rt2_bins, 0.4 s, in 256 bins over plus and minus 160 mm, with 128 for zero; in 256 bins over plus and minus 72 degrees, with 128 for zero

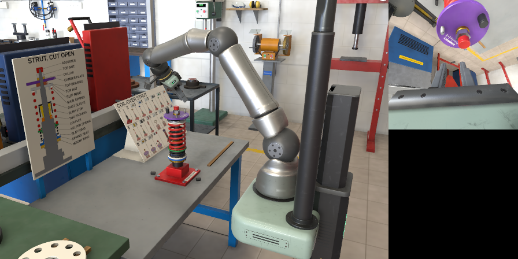R 520 -229 1099, -36 -46 -81, 78 -62 0, 27. Base. Camera -179 1057 1483, 42 -84 -34, -89 -45 -1

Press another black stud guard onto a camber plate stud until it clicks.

0 88 124 93 158 105 113 193 128 128 128
